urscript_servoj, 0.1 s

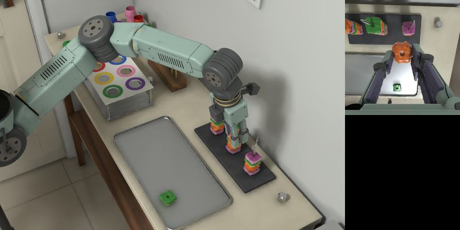R joints -29 113 84 84 80 93 -68, 808 -138 189, 23 5 -97, 21 -98 0, 33. Torso joints 606. Base. Camera 421 -857 1049, 21 68 -70, 95 -30 -1
servoj([-0.5092, 1.9671, 1.4699, 1.4592, 1.4025, 1.6200, -1.1901])
rq_move(184)
set_torso([0.606])
set_base([0.000, 0.000, 0.0000])

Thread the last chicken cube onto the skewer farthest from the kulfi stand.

servoj([-0.4198, 1.9807, 1.4890, 1.2976, 1.4122, 1.6428, -1.1109])
rq_move(189)
set_base([0.000, 0.000, 0.0001])
